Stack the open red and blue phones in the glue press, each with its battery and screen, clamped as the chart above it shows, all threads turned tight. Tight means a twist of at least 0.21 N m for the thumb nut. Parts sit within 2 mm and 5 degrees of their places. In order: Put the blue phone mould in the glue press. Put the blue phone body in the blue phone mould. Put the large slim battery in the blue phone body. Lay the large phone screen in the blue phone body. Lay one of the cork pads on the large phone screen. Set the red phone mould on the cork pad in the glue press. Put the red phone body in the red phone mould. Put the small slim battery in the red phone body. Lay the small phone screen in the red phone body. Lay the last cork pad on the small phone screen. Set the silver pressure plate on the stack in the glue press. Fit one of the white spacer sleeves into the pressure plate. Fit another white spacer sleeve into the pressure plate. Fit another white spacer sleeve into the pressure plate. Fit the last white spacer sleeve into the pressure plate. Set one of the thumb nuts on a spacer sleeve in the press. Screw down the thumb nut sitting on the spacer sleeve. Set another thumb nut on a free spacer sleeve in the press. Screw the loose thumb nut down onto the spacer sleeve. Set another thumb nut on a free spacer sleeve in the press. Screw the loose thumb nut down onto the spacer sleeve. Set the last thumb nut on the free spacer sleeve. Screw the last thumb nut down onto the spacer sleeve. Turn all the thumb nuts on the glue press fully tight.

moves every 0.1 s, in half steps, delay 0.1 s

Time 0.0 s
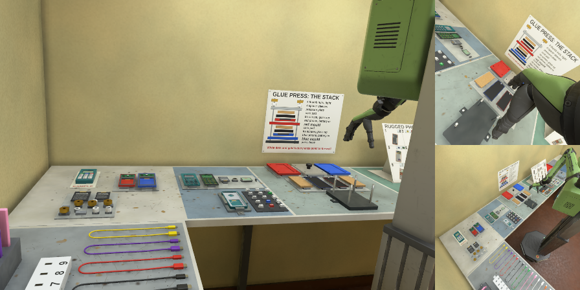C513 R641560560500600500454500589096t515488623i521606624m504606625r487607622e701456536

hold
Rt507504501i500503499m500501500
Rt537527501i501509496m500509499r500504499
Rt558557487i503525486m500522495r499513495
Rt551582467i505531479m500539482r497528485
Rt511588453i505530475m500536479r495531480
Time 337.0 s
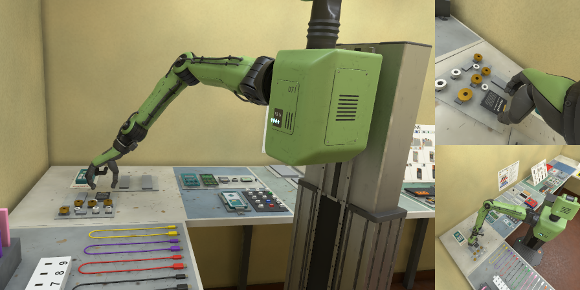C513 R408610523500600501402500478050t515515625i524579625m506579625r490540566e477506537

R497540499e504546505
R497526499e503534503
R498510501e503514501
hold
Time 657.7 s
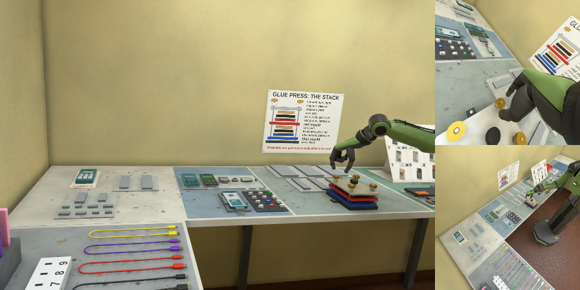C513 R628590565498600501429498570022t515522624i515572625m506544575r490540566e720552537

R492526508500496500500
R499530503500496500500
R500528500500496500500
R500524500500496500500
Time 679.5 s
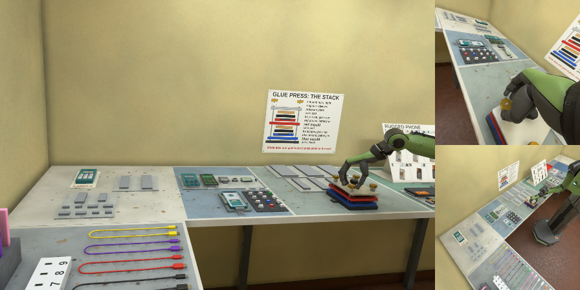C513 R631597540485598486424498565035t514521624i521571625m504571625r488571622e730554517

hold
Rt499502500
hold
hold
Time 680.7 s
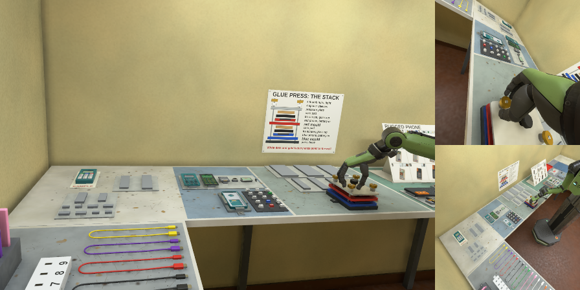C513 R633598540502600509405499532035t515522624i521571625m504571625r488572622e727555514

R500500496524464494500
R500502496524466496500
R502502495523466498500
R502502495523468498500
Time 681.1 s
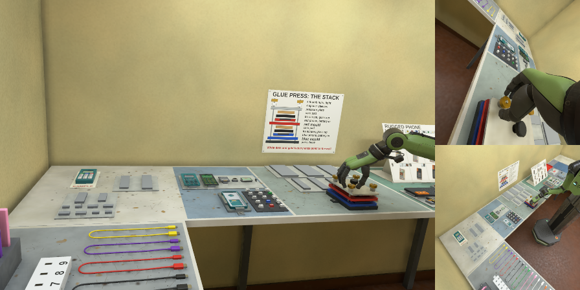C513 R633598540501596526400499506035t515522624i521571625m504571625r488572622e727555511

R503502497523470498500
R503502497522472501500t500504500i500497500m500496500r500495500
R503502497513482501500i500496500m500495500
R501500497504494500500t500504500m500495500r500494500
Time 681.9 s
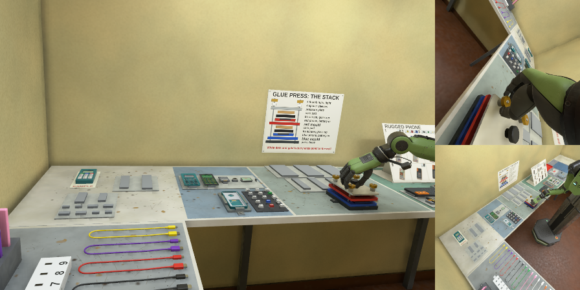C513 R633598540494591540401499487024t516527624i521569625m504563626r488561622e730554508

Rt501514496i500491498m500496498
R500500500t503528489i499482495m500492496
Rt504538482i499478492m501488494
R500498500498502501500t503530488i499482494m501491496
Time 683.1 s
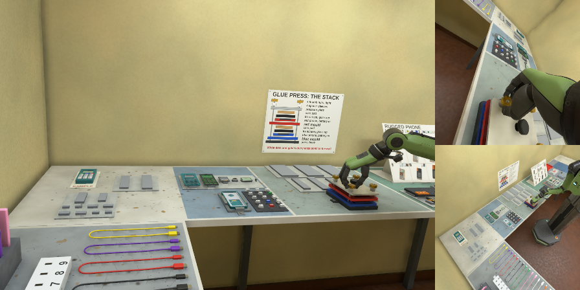C513 R633598540502599514403499523017t510531623i521564625m503561624r488559622e727555513

R496496502479532507500t511537482m501490496
R497496503479532507500
R497496503480532509500t514536482
R497496503481530511500
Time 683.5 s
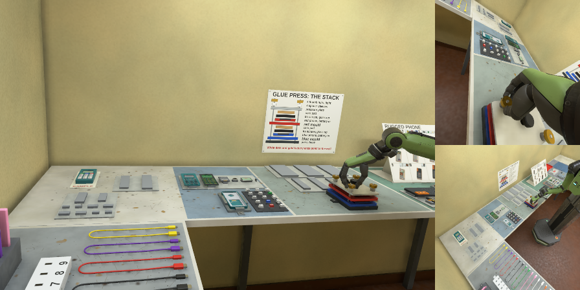C513 R633598540499600500411499545016t508532623i521563625m504562625r488559622e727555515

R496496502488520508500t517536482m501489495
hold
hold
R494494501497506503500t515528490i499486495m500491497
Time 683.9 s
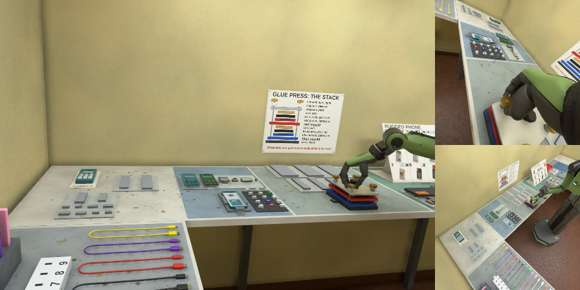C513 R633598540495600495415499552016t507532623i521563625m504562625r488559622e728554515

R495492502492512508500t506510498i499495499m500497499
R495492502492514508500t500499500i500501500m500501500r500501500
R496494502492514506500t500499500i500503500m500502500r500503500
R496496502492512506500t501498499i500504500m500504500r500504500
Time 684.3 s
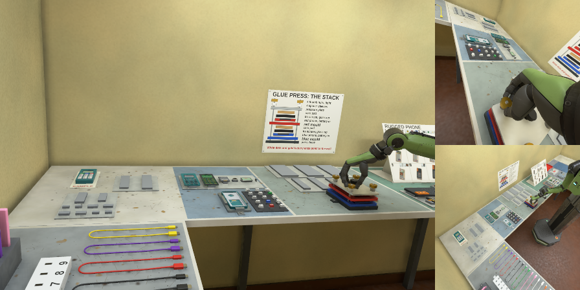C513 R632597540491599490420498559021t505528623i521564625m504563625r488560622e729554516

R498498501492512508500t502498499i500505500m500505500r500505500
R500498500494510507500t507494500i500507500m500507500r500510500
R500500500495508504500t510494501i500504500
R500500500t511495502
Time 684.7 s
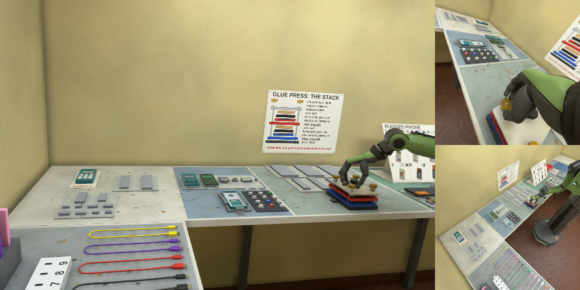C513 R632597540485598486424498565034t510522623i521571625m504570625r488570622e730554517

Rt506499501
Rt501501501i500500501
Rt499502500
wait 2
R502502499508488492500
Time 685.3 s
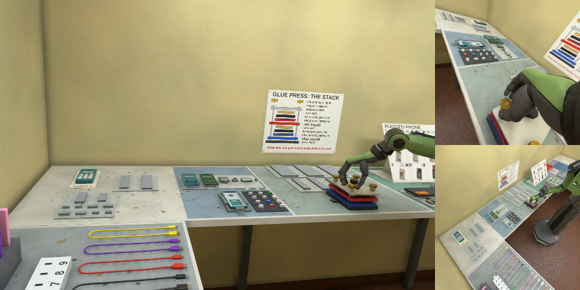C513 R632597540485598486424498566035t515522624i521571626m504571625r488572622e731554517

R502504499518474486500
R501504497523466483500
R498502496524462485500
R498500495525460487500
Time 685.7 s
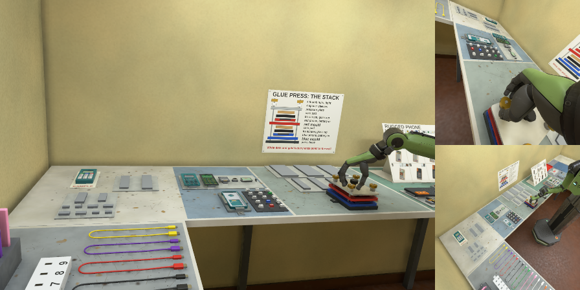C513 R633598541496600497413498550035t515522624i521571626m504571625r488572622e728555515

R499500494526460489500
R499500494526460490500
R500500496527460492500
R502502495528460494500
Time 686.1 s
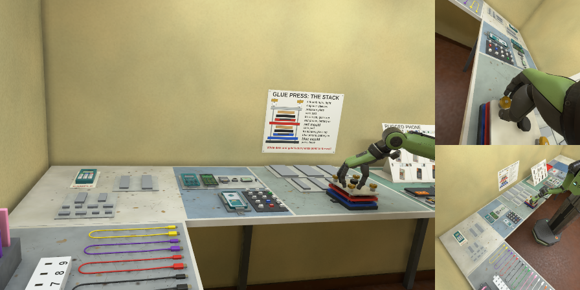C513 R633598540502599516402499522035t515522624i521571626m504571625r488572622e727555513

R504502494528462499500
R502502495529464500500
R502502495527468501500t500504500i500494499m500497500r500495500
R503502497515480500500t500505500m500496500r500494500
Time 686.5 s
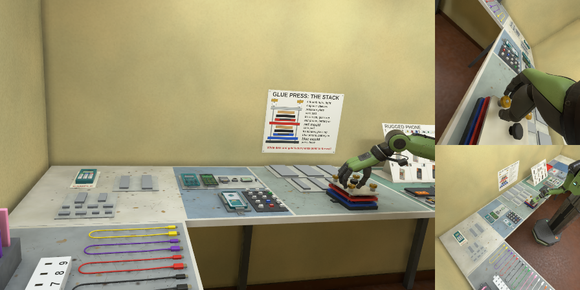C513 R633598540496593536400499494035t515522624i521571626m504571625r488572622e730554509

R501500497506492499500i500494500m500496500r500494500
Rt500504500i499500500m500496500r500494500
R500500500t500504500m500496500r500494500
Rt500504500m500496500r500494500
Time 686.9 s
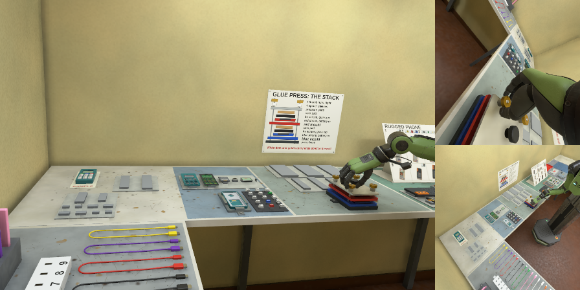C513 R633598540494591540401499488025t515527624i521568626m504566625r488564622e730554508

Rt500499500m500496500r500494500
Rt500507498i500495499m500499499r500500499
Rt502522492i500486496m501495497
Rt503529489i500483495m501493497r500503500
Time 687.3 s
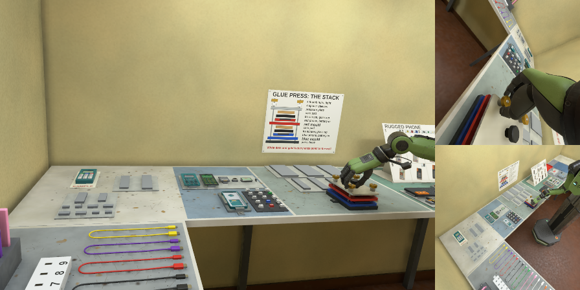C513 R633598540494591540401499488023t515529624i521567625m504564625r488559621e730554508

R500500500498502501500
R498498501489514500500t502526490m500492497
R496498502479524498500
R495498502476530500500
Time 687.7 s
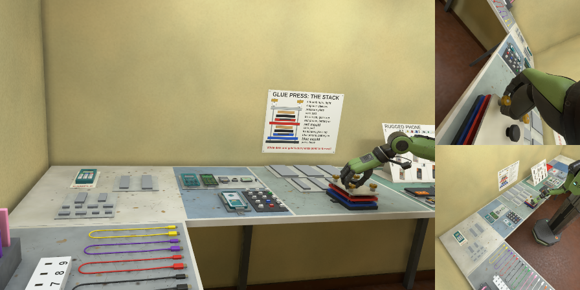C513 R633598540497594535400499494020t515531623i522567625m504564625r488561622e729555510

R495498502477532502500t504529488i498482494m501492497
R496496502477532502500t506533485i498480493m501492497
R496496502477532503500t508536483i499478492m501491496
R496496502478532505500
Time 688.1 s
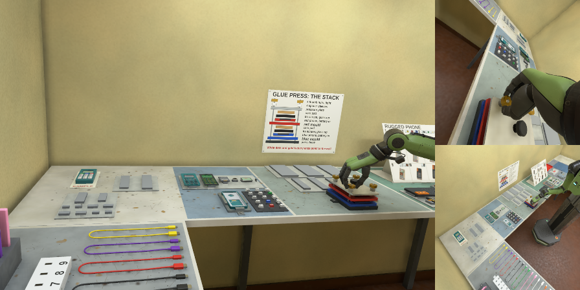C513 R633598540502598519402499517018t511531623i521566625m504563624r488561622e727555512

R496496502479532507500t511537482i499478492m500489496r500498500
R496496502479534507500
R496496502478534510500
R497496503479534512500t515537482
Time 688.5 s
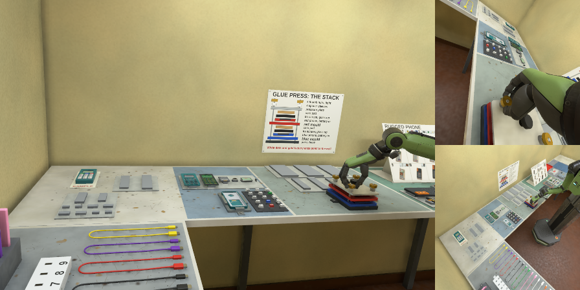C513 R633598540500600503408499540016t508532623i522564625m503562624r488560622e727555514

R497496503481532511500
R496496502488520508500t518538482
R496496500495508504500
R496496500t520538481
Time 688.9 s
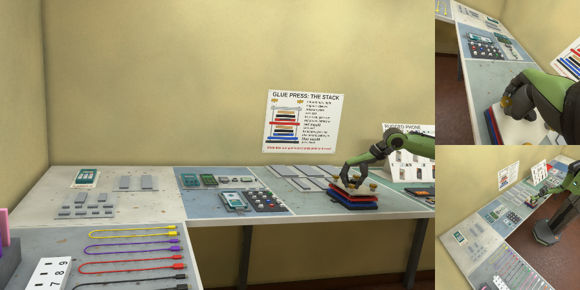C513 R633598540494599492417499555016t507532623i522563625m503562624r488559622e729554516

hold
R496496500499502503500t516529488i498484494m501491496
R494496501495508504500t506510497i499495498m500497499
R493494503494512505500t500499500i500501500m500501500r500501500
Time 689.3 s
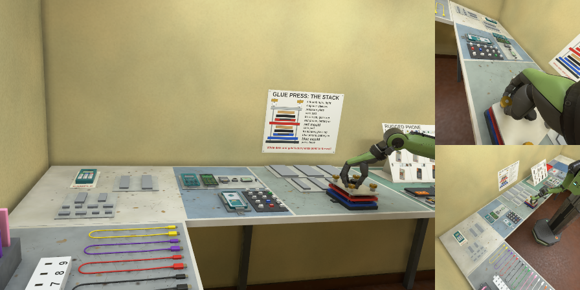C513 R633598540492599491418499557016t506532623i522563625m504563624r488559622e729554516

R493494503492512508500t500498500i500502500m500502500r500503500
R496496502492512508500t501498500i500504500m500504500r500504500
R498498501492512508500t502498500i500505500m500505500r500505500
R499498503492512506500t507493500i500507500m500506500r500510500
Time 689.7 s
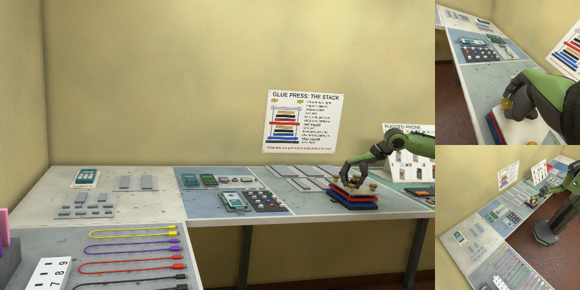C513 R632597540486598487423498564025t504527623i522567625m503566625r488563622e730554517

R501500502494510505500t511494501i499504501
R500500500495508504500t512495501m500503501
R500500500497504503500t507499501
Rt501501501m501501501
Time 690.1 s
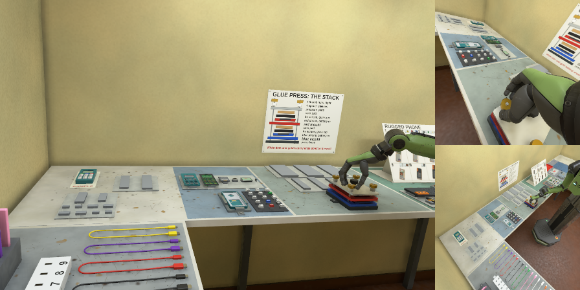C513 R632597540482597484427498569036t516520624i521571626m503571625r488572622e731553517

Rt499502500
hold
hold
R502502499508490492500
R504504498516478486500
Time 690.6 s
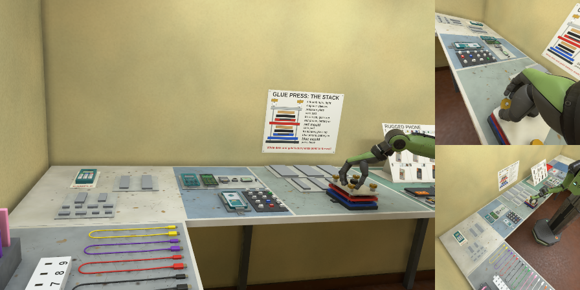C513 R632597541483597484427498568034t516522624i521571626m504572626r488572622e731553517

R501502497519470485500
R500500496521468484500
R498500495522466486500
R498500495523464488500
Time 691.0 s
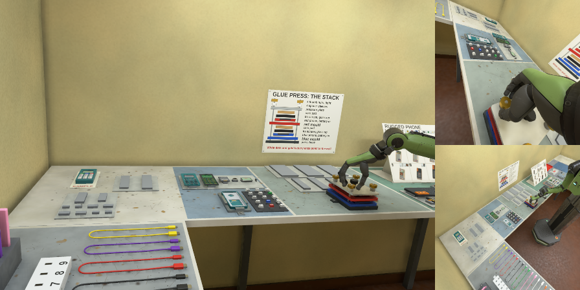C513 R633598541496600496414498550034t515522624i521571626m504572626r488572622e728555515

R500500496524464489500
R500500496525464491500
R499502494524462494500
R499502494524464494500
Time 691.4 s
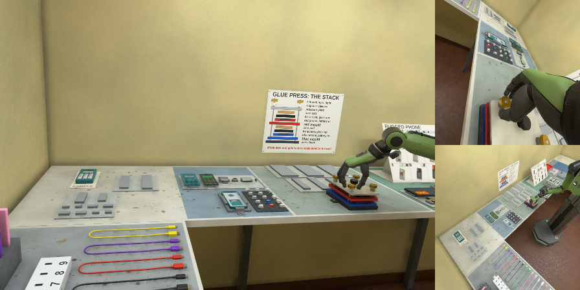C513 R633598540502599514403498525034t515522624i521571626m504572626r488572622e727555513

R502502495524464496500
R502500495525466498500
R503502497526466499500
R503502497524470500500t500503501i500494500m500495500r500495500
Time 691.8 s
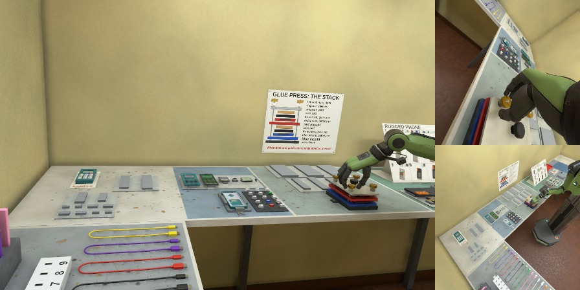C513 R633598540499595532400499499034t515522624i521571626m504572626r488572622e729555510

R503502497515482500500t500504501m500494500
Rt500505500i500493500m500494500r500494500
Rt499506499i500499499m500494499r500494500
R500500500t499506499m500494499r500494500
